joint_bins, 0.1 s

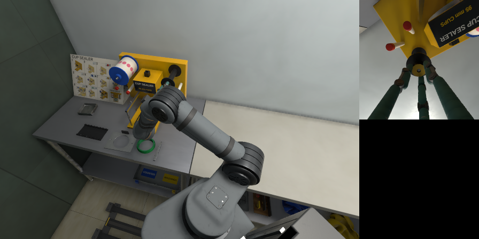R joints 75 -107 56 100 -134 102 112, 636 -161 286, 70 -71 0, 69 69 -22, 35. Torso joints 775. Base. Head -31 48. Camera 7 129 806, 57 -34 -75, -51 -86 0

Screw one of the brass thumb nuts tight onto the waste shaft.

131 126 129 126 128 128 147 48 128 128 128 128 128 128
